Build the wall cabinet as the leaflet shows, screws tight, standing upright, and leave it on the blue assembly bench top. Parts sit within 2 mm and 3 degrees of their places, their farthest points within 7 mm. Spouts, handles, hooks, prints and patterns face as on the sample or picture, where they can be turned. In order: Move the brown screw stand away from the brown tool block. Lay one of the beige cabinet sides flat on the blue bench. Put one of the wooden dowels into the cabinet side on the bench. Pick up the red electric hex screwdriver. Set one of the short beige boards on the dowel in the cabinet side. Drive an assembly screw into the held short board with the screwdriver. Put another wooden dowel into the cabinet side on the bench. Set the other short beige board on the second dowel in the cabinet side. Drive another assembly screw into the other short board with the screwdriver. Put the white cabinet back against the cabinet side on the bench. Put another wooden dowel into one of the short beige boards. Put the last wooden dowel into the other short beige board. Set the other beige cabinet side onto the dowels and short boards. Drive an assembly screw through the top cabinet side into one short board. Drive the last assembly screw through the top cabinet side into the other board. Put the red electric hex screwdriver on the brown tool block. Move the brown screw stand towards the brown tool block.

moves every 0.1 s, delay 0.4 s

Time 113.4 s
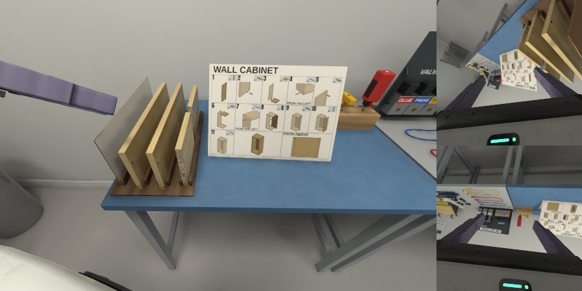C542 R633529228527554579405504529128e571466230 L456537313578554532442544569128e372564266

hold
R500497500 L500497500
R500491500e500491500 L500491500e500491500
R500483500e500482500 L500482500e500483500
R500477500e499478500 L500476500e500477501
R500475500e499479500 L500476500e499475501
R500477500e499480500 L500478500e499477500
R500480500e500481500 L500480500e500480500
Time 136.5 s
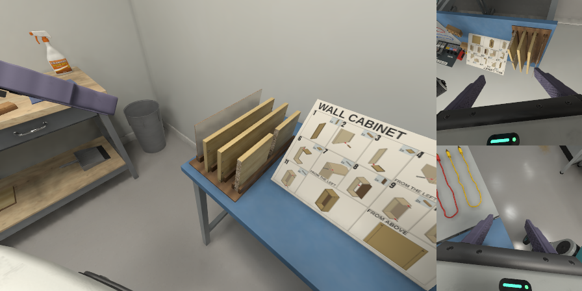C542 R630582192511587453403500477083e568498275 L457537313578554532442544569128e372564266

B464502462
R500500503 L499501502 B477501476
B491500490
L499501502
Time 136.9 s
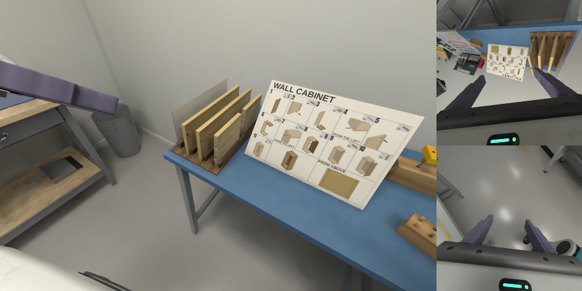C542 R631582192511588453403500477083e569498274 L457537313578554532442543569128e372564266

R501500503
hold
hold
hold
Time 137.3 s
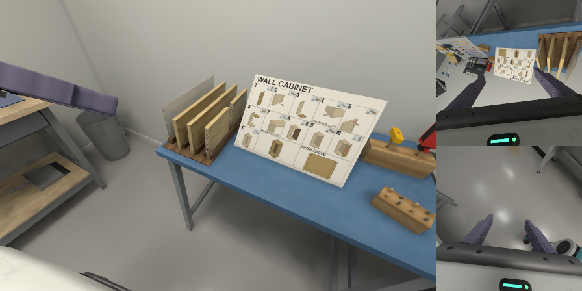C542 R631582192511588453403500477083e569498270 L457537313578554532442543569128e372564266

hold
R495495492497502501486 L502501507501498497460
R489488482493505503500 L505502516503496492460
R481478469488509506500 L510504530506494486460
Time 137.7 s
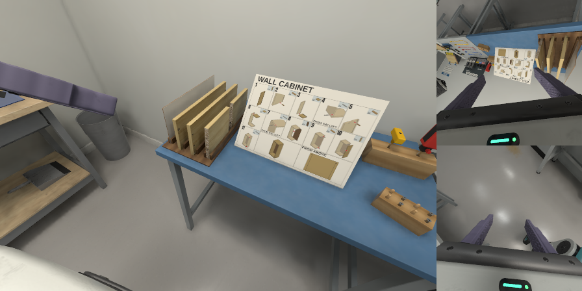C542 R631582192511587453403500477083e569499270 L456537313578554532442544569128e372565266

R474470457483513508500 L514505543508491481460
R470465453481514509500 L515507550509489479460
R469461455480515510500 L515508554509488479460
R467458461480516509500 L514509556507489483460
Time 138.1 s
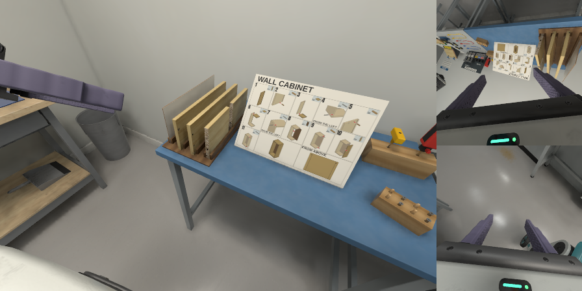C542 R627578186506584446402495483077e569500271 L458538318581546537443546568113e373568265

R466455468480516508500 L514511556506489487474
R466452476480516507500 L513514556503490493500
R465449483480517506500e521533500 L513515556501491499500
R464446491480518506500 L512517557499492504500
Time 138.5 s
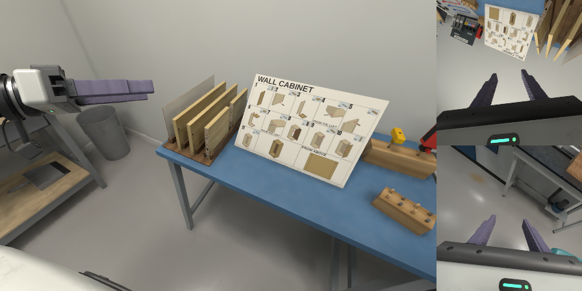C542 R614562167481565426402480508069e577510274 L465541340583515553448555566052e381584259

R464444498480518505500 L512519556497493508500
R464445506481518504500 L510519553496494513500
R464447513482518503500 L509519551495495517500
R465451520482518502500 L507520549494496520500e527482548
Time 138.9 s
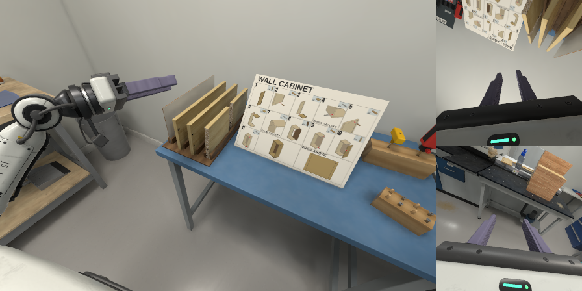C542 R598540157456539419410478538069e586523274 L471547365576507564444556561036e385586267

R466454527482519501500 L506522546493497523500
R468457534482519501500 L505523542493499526500
R469460540482519500500e515524490 L503524539492499528500
R470464546483520499500 L501528535492499529500
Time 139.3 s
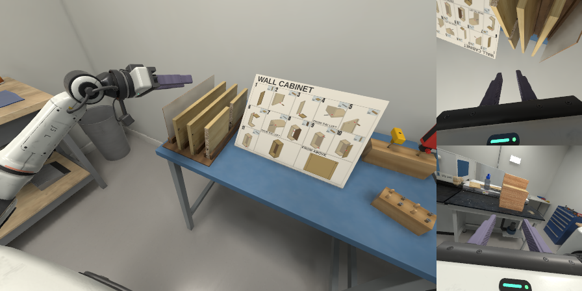C542 R582516161433515427426489566069e594532272 L476556388568526569429546553036e389576287

R471468550483520498500 L501530531493500528500
R474474553483520498500 L503529527495501521500
R476480556484520497500 L504527523497500513500
R480486559484520496500 L502518514498499506500
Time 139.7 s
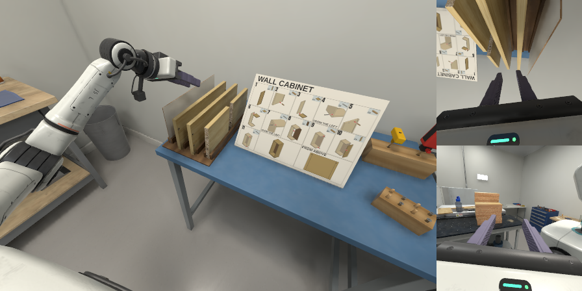C542 R568497177415498447448510585069e600541269 L479566406551557565415521548036e405567306

R483492560484520495500
R487499562485521494500
R490505564485521493500
R493509565485521493500
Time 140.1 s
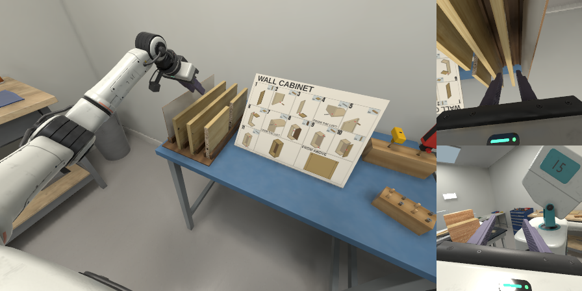C542 R557486201403493476475534591069e605547264 L481579417534573560413500549036e422558316

R496513565485521493500
R501518563486521492500e516509478 L500500500
R506522560486521491500e523508468
R512526556486521490500e527505460
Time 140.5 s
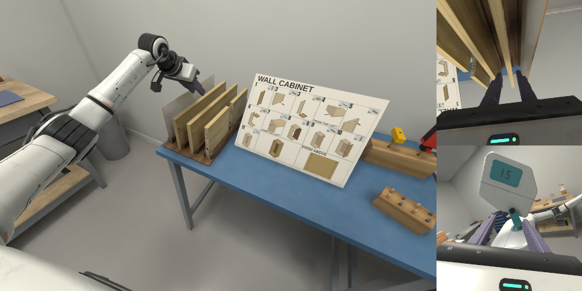C542 R551487229400501507507556582069e610552259 L481579417533573560412500548036e423558317

R516529554486521490500e525500460
R522534550487522489500e523497458
R527538547487522488500e518495465
R531540543487521488500e516492465 L500500500
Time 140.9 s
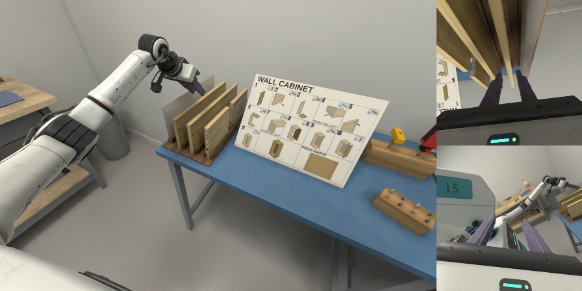C542 R552496257408519535538570561069e617556250 L481579417533573560412500548036e423558317

R534541541487521487500e514488468
R538540535488522486500e511485473
R542539529488522486500e509484476
R546538522488522486500e506486483
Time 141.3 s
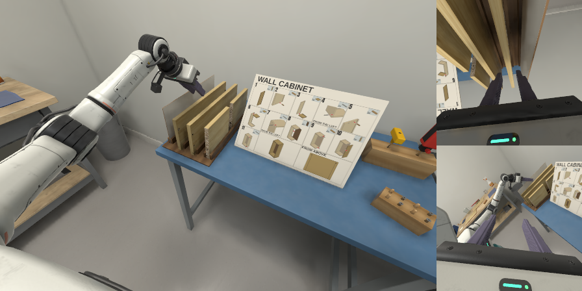C542 R562512279428543555565571529069e626556233 L481579417533573560412500548036e423558317

R550536515489522485500e505483482
R554533508489522485500e505485481
R558532501489522484500e504484481
R560531496489522483500e502488487
